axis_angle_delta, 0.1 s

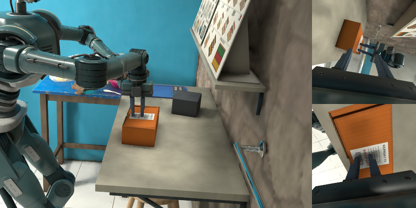R 463 -119 80, 5 -1 -100, 99 -14 5, 23. L 445 68 124, 37 -91 -20, 7 -19 98, 60. Base. Camera 413 -1416 603, 8 93 -35, 100 -6 7

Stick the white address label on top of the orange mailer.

right position: 0.0 0.0 -0.7; rotation: -0.49 0.86 0.14 0.2
left position: 0.1 0.0 -0.1; rotation: 0.05 0.55 0.84 0.1
base: 0.0 0.0 0.0
